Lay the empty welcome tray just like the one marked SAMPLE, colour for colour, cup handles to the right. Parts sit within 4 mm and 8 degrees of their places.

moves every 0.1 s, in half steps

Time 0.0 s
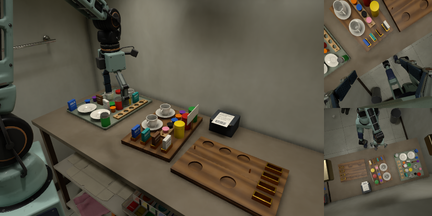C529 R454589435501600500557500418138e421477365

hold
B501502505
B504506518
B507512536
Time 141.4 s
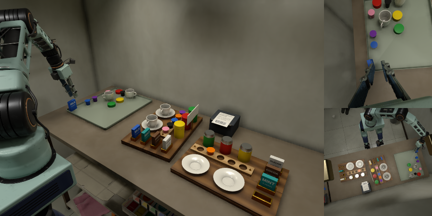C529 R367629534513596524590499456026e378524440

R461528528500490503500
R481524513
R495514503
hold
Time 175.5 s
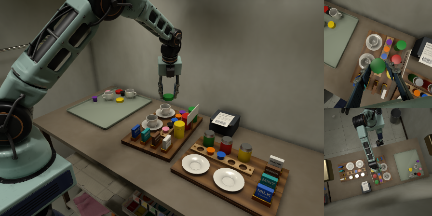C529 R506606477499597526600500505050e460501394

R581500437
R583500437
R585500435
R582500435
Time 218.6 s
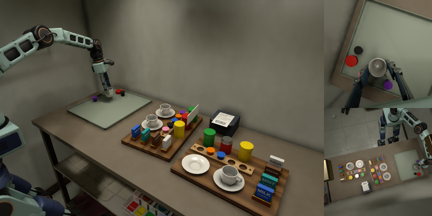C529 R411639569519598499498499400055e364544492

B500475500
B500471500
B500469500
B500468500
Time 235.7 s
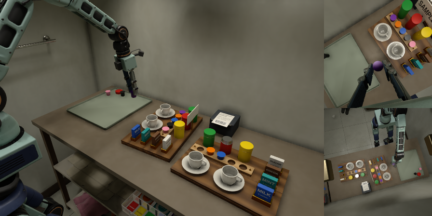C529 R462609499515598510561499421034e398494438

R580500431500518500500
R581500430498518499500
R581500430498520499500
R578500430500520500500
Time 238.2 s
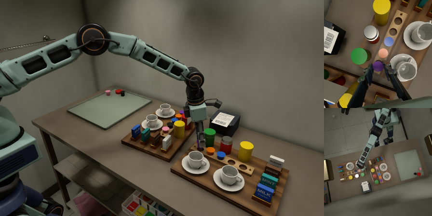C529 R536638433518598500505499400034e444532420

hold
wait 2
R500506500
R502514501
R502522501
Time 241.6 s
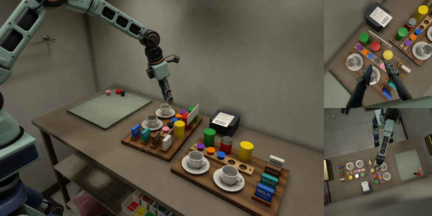C529 R503608472527596509535499406042e413500432

R428500581504480495500
R428500581504480495500
R430500582502482494500
R429500584502482494500
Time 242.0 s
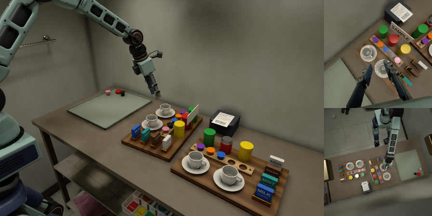C529 R486608492530594516549499413042e404496436

R428500581504480495500
R430500579504480495500
R430500582504482495500
R430500582504482495500
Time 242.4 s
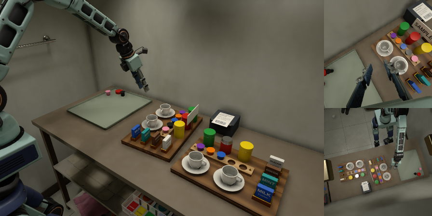C529 R471608510531592522561499421042e397496441

R432500579505482497500
R430500582507480495500
R428500581507480495500
R428500581505480497500
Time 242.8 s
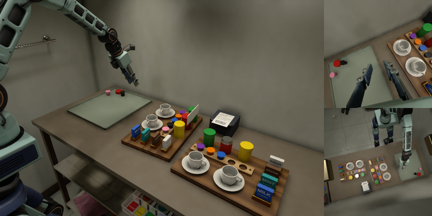C529 R455608528531590531572499431042e390497445

R428500581505482497500
R430502582504482495500
R430500582507480495500
R431500581507480495500
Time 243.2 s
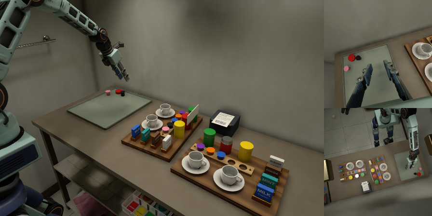C529 R440608546529588538581499442042e385500451

R428498581505482497500
R427500582507482498500
R429500584508480496500
R431500581508480496500
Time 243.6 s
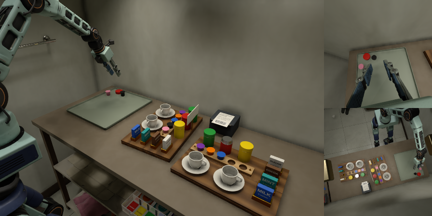C529 R424608564525585546589499454042e380505458

R430504579507482498500
R428512581507482498500
R436532574507482498500
R449558559507484498500
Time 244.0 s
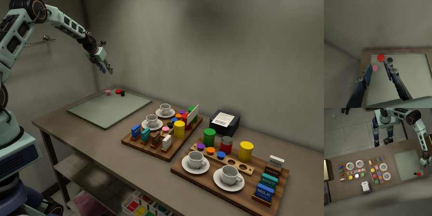C529 R410613580520583552594499466042e377515465

R463582545504490498500
R475596531503494500500
R485598519503494500500
R494586508
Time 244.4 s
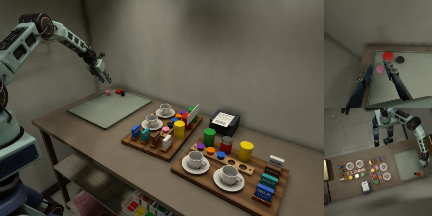C529 R405633586518582554596499471042e376529473

R499564502
R500530500
hold
R501500498
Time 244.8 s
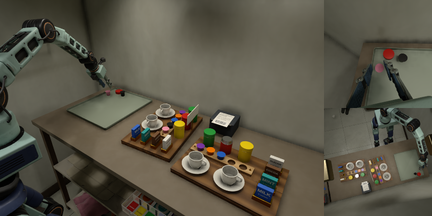C529 R404639586518582555596499471042e376534475

hold
R500508500
R500518500
R500520500
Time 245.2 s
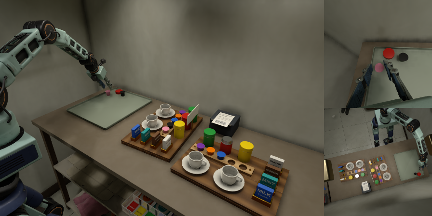C529 R404641587517582555596499471042e376536476

hold
R500500500
hold
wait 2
R500508500
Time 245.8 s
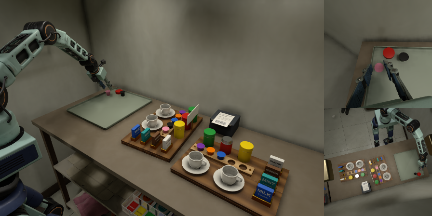C529 R404642587518582555596499471042e376536476

R500518500
R500524500
R500524500
R500518500
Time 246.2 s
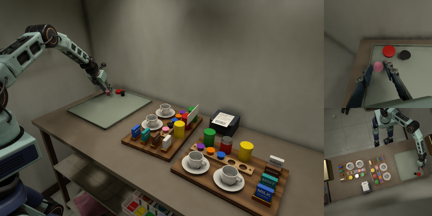C529 R404647587517582555596499471042e376539477

R500512500
R500506500
R500504500
hold
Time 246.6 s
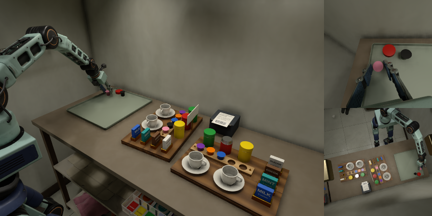C529 R404648587517582555596499471042e376541477

R500500500500500500490
hold
hold
hold
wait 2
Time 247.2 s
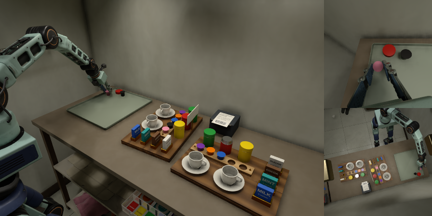C529 R404648587517582555596499471034e376541477

R500488500
R500474500
R501452498
R502434494
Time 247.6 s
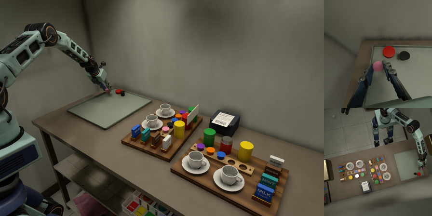C529 R404643586518582555596499471034e376537476

R506414489500502500500
R511402486
R518400478500502500500
R528406469500504500500
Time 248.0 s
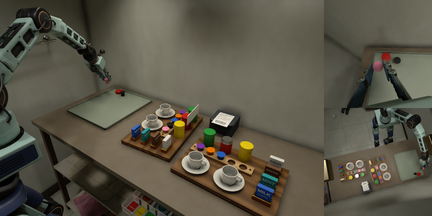C529 R406625584518581555595499470034e377522470

R537414458500506500500
R548424449499508502500
R556442438499508502500
R564458431500510500500
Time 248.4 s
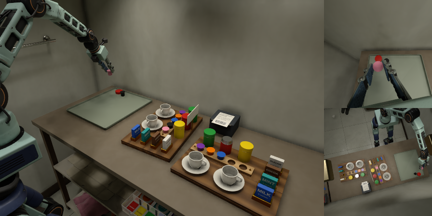C529 R417606572521581554593500464034e380507459

R569476425498510499500
R571488424497510500500
R572496422499512502500
R574498423500512500500
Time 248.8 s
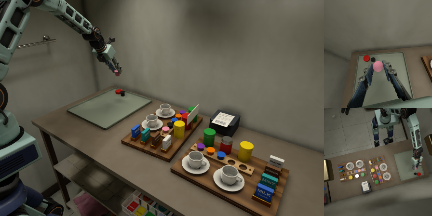C529 R432602556525582552590500457034e385499450

R572500422498512499500
R571502424498510499500
R572502422500510500500
R574500423500512500500
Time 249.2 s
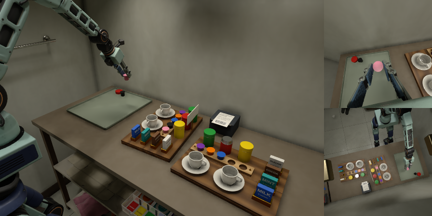C529 R448602538529581550587499450034e392494441

R572498425499512502500
R571500424497510500500
R573500420498510499500
R572502422500512500500
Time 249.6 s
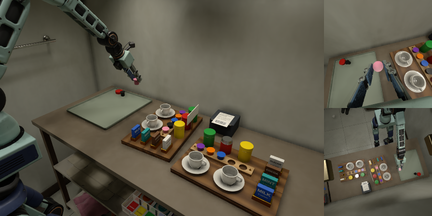C529 R464602521533582547582499443034e399491432

R569500425500512500500
R572500422500512500500
R572498422500510500500
R572500422499510502500
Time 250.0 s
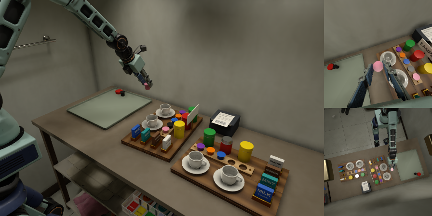C529 R479602504537582544577499436034e406490423

R571502424499510502500
R572502425498512499500
R575500422498512499500
R571498424500510500500
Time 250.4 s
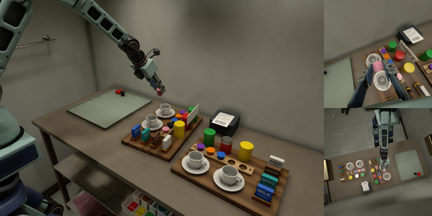C529 R495602487541582540571499430034e413491414

R572500422500510500500
R572500422500512500500
R572500425501512498500
R571500424501512498500
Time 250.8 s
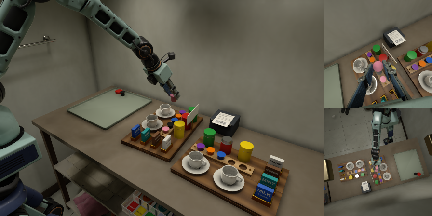C529 R511602470544582537565499424034e419493406

R572500422500510500500
R572498425498510499500
R573500420498512499500
R572500422500512500500
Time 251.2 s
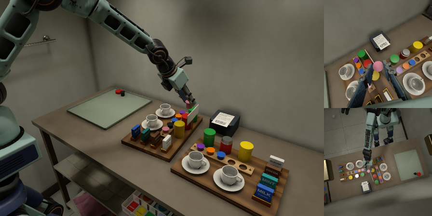C529 R524602455546582534560499420034e426497399

R573500420500512500500
R574500423501510498500
R574500423501510498500
R573500420498512499500
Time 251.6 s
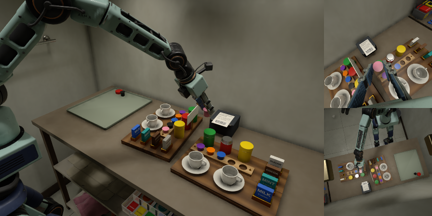C529 R542602435549582530552500415034e433504392

R572504425498512499500
R572510425501512498500
R572524422501512498500
R563530433500510500500
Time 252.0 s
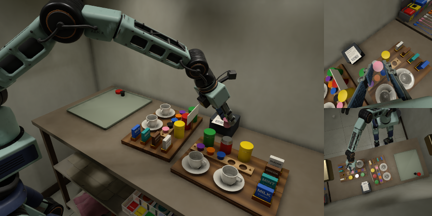C529 R558605418551582525545500411034e441515387

R537522461
R513508487
hold
hold
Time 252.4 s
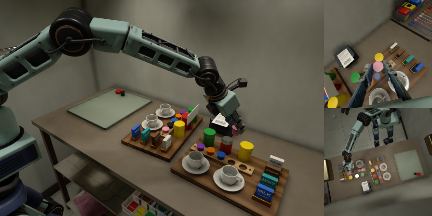C529 R562608413552582524543500410034e444520386

R521532478498504499500
R540564458498506499500
R541592456500506500500
R530594470501504498500
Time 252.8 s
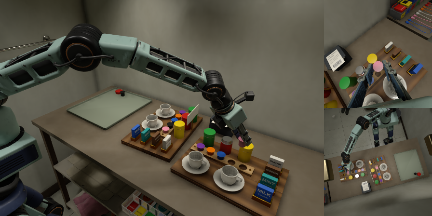C529 R569620407552582522540499408034e449531385

R516590484
R508578494500502500500
R504556498
R502536501
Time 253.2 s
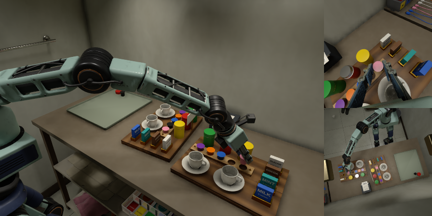C529 R571635404553582522539499408034e453544384

R500516500
hold
hold
hold
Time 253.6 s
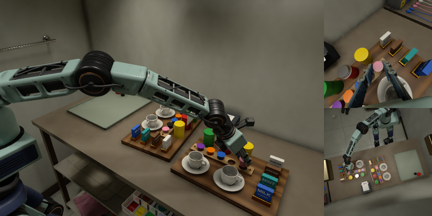C529 R571638404553582521539499408034e453546384

hold
R502506501
R503514500
R503522500
R503522500
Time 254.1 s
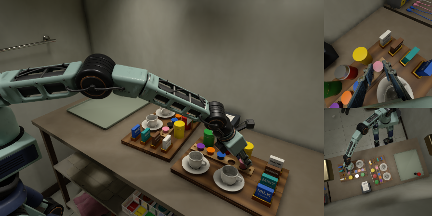C529 R571641404553582521539499408034e454548384

R500518500
R500510500
hold
R500502500
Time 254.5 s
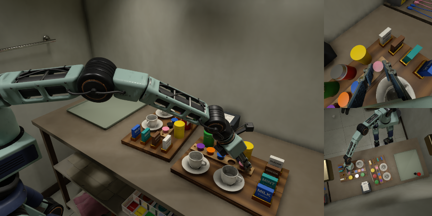C529 R571644404553582521539499408034e454550384

hold
hold
R500500500500500500508
hold
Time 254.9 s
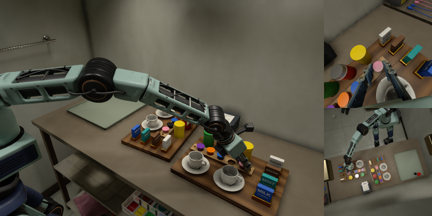C529 R571644404553582521539499408034e454550384

hold
hold
R500498500
R500496500
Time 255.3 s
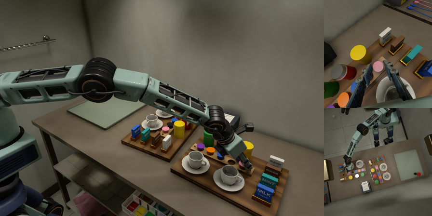C529 R571644404553582521539499408042e454550384

R500490500
R500476500
R499458502
R493434505
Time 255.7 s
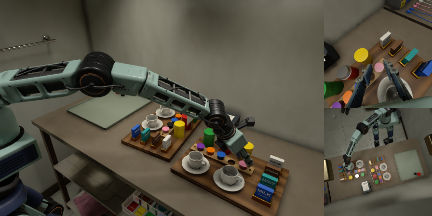C529 R571637405553582521539499408042e453546384

R490416512500498500500
R481406523
R471406536500496500500
R459416549499494502500
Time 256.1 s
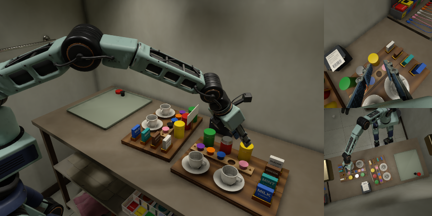C529 R566617411553582522541499409042e448529386

R452432561500492503500
R443452572500492503500
R436466577499492502500
R434480583499490502500
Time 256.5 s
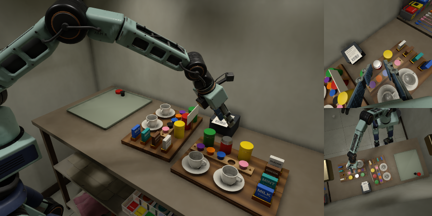C529 R554607427551582525546498411042e440514391

R433492585500490503500
R434500583500490503500
R433500585499490502500
R431500583499490502500
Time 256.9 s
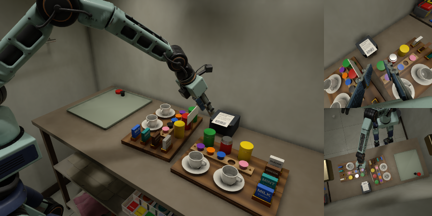C529 R539606445548583528552499415042e434506399

R431500583500490503500
R433500582500490503500
R433502582499490502500
R432500586499490502500
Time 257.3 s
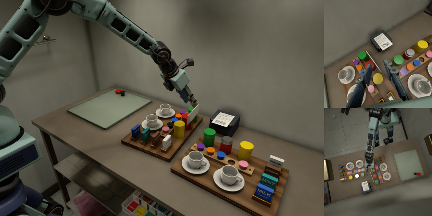C529 R524606463545583531559499419042e427500407

R433500585499490502500
R435500582499490502500
R431502583500490503500
R431500583500490503500
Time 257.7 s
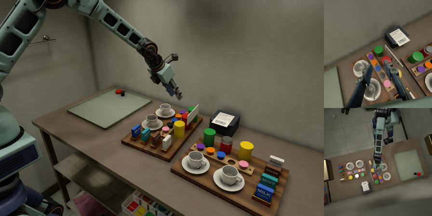C529 R512606480542584534564499423042e421498416

R431500583500490500500
R432500586500490500500
R434500583499490502500
R433500585499490502500
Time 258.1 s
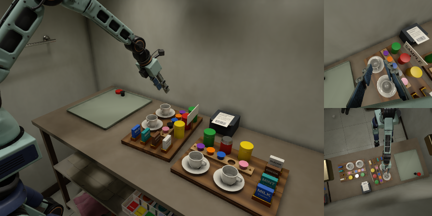C529 R497606498539584537569499428042e414497426

R433502582499492502500
R433500582499490502500
R433500585500490500500
R434500583500490500500
